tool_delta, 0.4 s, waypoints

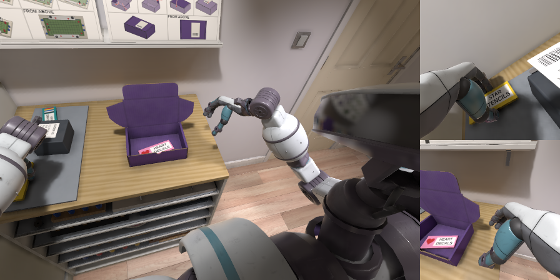R 93 611 646, -48 87 -14, -27 1 96, 90, tips 21 3 153, 30 113 155, 6 113 154. L -567 717 386, -2 100 -1, 96 2 27, 53, tips 21 -17 153, 30 -90 155, 6 -90 155. Base. Camera 1630, 11 74 66, 99 -14 0

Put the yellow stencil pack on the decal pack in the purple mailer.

R500500500500500500499t500500500i500499500m500500500 L500498387500500500486t501486499i500508499m500504499 B500500500
